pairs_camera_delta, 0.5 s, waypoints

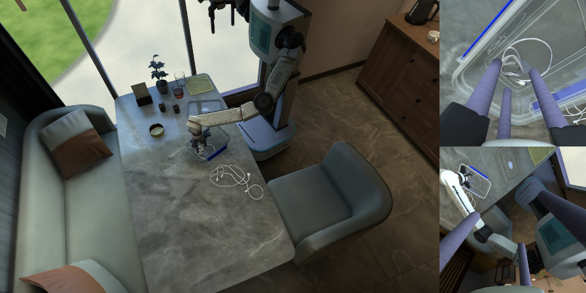R 0 -621 1343, 5 54 84, -51 -71 49, 116. L -127 2 1681, 4 54 84, 97 -21 8, 58. Camera 2218, -5 -54 -84

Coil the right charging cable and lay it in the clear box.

R: position x=+0 y=+0 z=+0 rotation rx=-0.1 ry=+0.0 rz=+0.0 | L: position x=+1 y=+16 z=+24 rotation rx=-0.8 ry=-10.4 rz=-16.4
